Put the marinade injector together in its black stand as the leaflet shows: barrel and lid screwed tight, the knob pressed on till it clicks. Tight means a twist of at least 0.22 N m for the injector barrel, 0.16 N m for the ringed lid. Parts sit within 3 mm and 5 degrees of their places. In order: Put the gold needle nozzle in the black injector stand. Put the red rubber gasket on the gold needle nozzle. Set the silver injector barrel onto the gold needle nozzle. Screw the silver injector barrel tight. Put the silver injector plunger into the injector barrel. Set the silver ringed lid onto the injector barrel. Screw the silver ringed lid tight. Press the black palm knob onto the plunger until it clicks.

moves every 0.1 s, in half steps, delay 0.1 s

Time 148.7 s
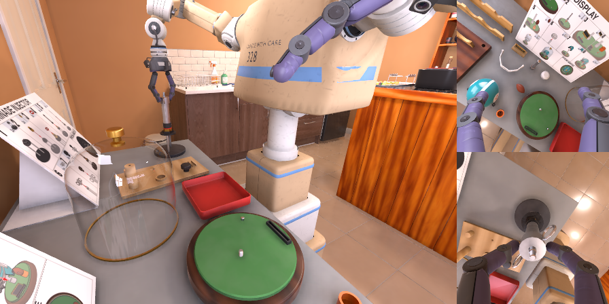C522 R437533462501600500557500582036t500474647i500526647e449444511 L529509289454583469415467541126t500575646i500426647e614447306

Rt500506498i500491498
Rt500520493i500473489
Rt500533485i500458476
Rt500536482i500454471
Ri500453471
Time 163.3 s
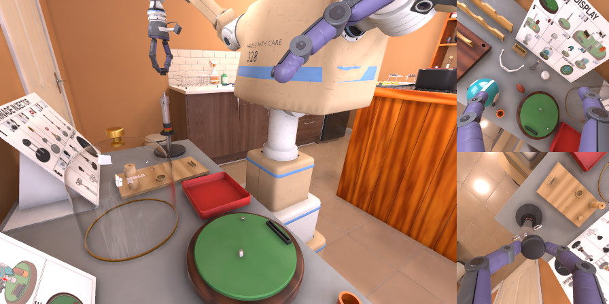C522 R439507458500600499466499406028t500478645i500522646e458429509 L529509289453583470415467541126t500575646i500426647e614447306

R491524522
R499508508
hold
R502498502
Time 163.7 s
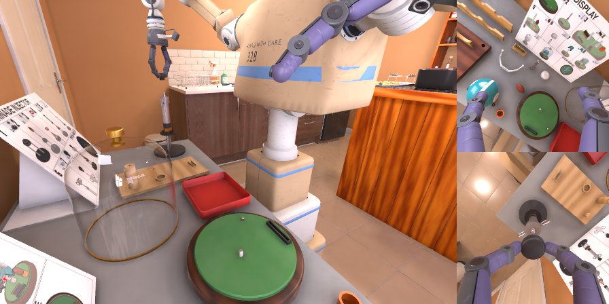C522 R437511462500600500465500406028t500478645i500522646e457432512 L529509289454583469415467541126t500575646i500426647e614447306

hold
hold
R500514502
R500530502
R500538502
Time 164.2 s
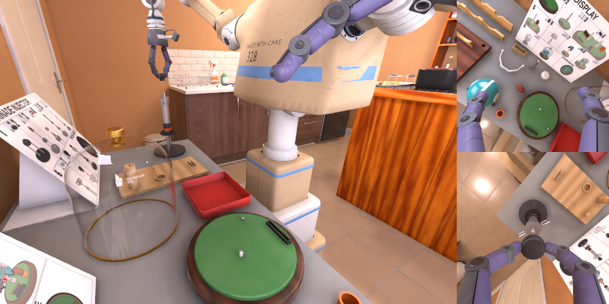C522 R437512462500600500465500406028t500478645i500522646e457432512 L529509289454583469415467541126t500575646i500426647e614447306

R500538502
R500532502
R502524502
R502516502
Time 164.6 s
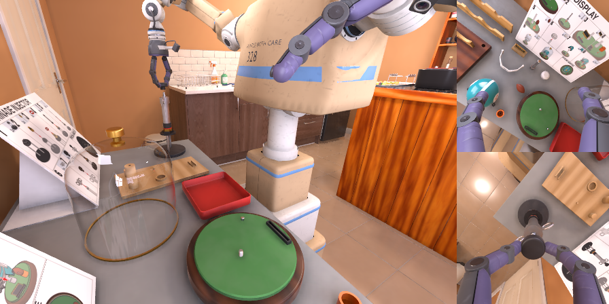C522 R437521462501600500465500406028t500478645i500522646e454436512 L529509289454583469415467541126t500575646i500426647e614447306

R502512502
R502506502
hold
hold
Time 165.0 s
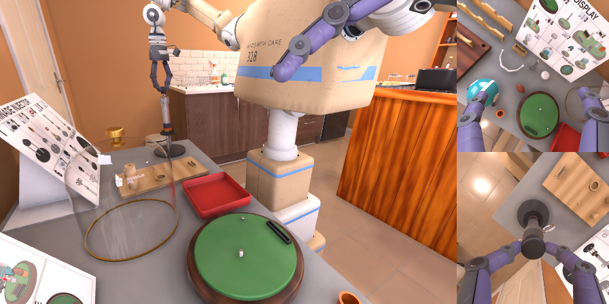C522 R437524462500600500465500406028t500478645i500522646e452438512 L529509289454583469415467541126t500575646i500426647e614447306

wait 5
R502504502t500532484i500455473
R502510502
R502512502
R502512502
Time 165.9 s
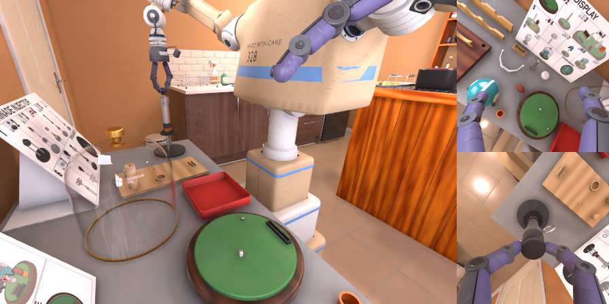C522 R437525462500600500465500406028t500478645i500522645e452439512 L529509289454583469415467541126t500575646i500426647e614447306

R500518502
R501524504
R501526504
R501530504
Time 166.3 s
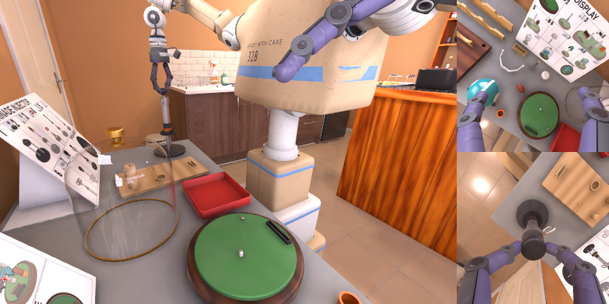C522 R437525462500600500465500406028t500479644i500523645e452439511 L529509289453583469415467541126t500575646i500426647e614446306

R501530506
R501530506
R496500503500500500500
hold
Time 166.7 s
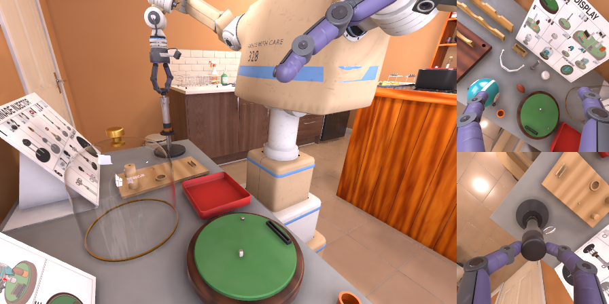C522 R437526462500600500465500406028t500479644i500523645e451439512 L529509289453583469415467541126t500575646i500426647e614446306

hold
hold
hold
R503500504
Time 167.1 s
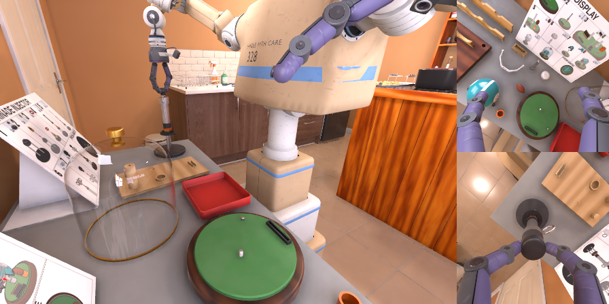C522 R437525462500600500465500406028t500478644i500522645e452439511 L529509289454583469415467541126t500575646i500426647e614447306

hold
R500498502
R502498502
R502496502
R502492502
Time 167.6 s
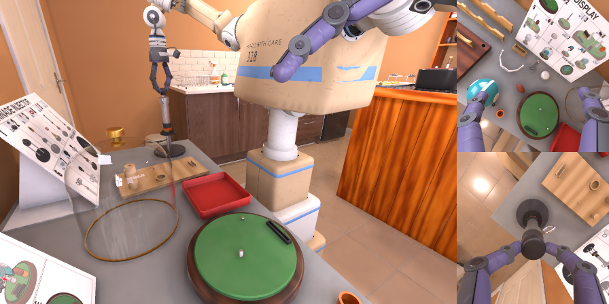C522 R437525462500600500465500406028t500478644i500522645e452439511 L529509289454583469415467541126t500575646i500426647e614447306

R500494502
R500502502 L502498502
R502504502
hold
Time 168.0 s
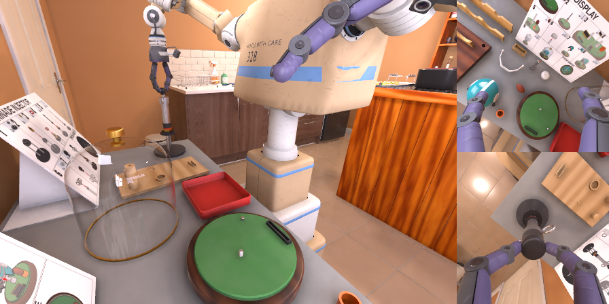C522 R437525462500600500465500406028t500479644i500523645e452439512 L529509289454583469415467541126t500575646i500426647e614447306

hold
Rt500529487i500457477
Rt500514495i500479492
Rt500499500i500500501
Rt500498500i500502500
Rt500496500i500504500
Rt500487500i500513500
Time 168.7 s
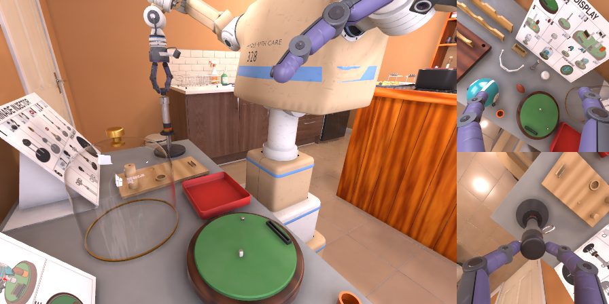C522 R437525462499600500465500406033t500475645i500525646e452439512 L529509289454583469415467541126t500575646i500426647e614447306

Rt500485501i500514501
Rt500489501i500510501
Rt500497501
Ri500501500
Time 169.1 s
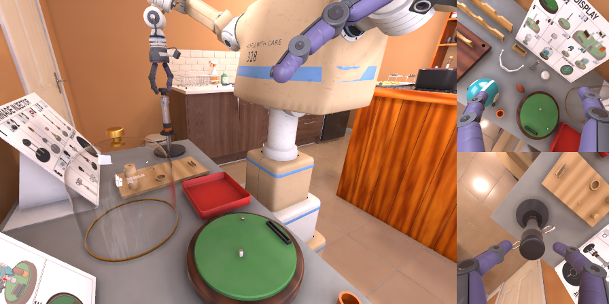C522 R437525462500600500465500406061t500461646i500538647e452439512 L529509289454583469415467541126t500575646i500426647e614447306

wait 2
R500496502
hold
R502496502
R502484502
R502468502
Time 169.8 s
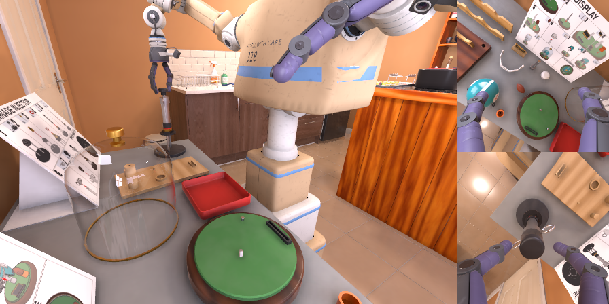C522 R437525462500600500465500406060t500462646i500538647e452439512 L529509289454583469415467541126t500575646i500426647e614447306

R502450502
R502438502
R502432502e524466497
R502430502e525464492
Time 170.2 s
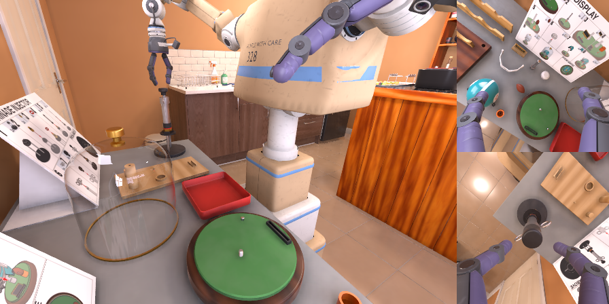C522 R437516462499600499465499406060t500462646i500538647e455435512 L529509289454583469415467541126t500575646i500426647e614447306

R502438502e521470491
R500450502e515476492
R500470502
hold
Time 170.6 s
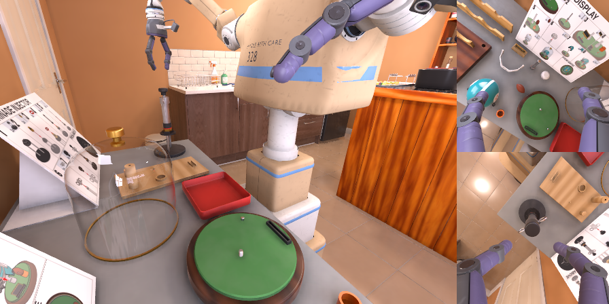C522 R437503462499600499465499406060t500462646i500538647e459429512 L529509289454583469415467541126t500575646i500426647e614447306

hold
hold
hold
hold
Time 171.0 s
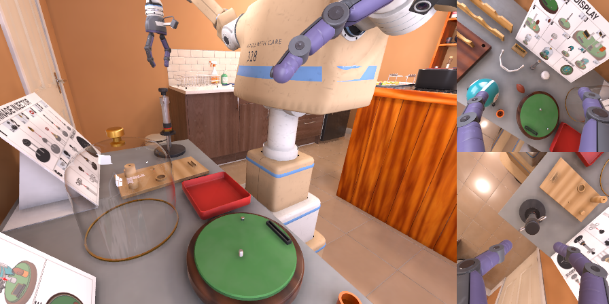C522 R437502462500600500465500406060t500462646i500538647e460428511 L529509289454583469415467541126t500575646i500426647e614447306

hold
hold
hold
hold
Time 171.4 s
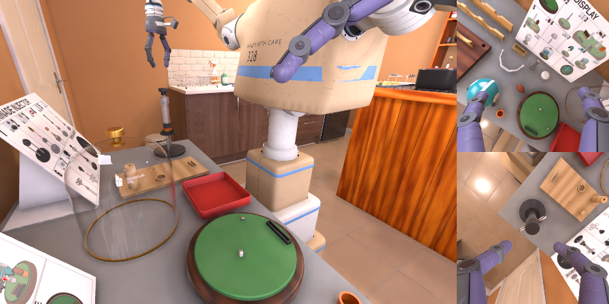C522 R437502462500600500465500406060t500462646i500538647e460428511 L529509289454583469415467541126t500575646i500426647e614447306

done
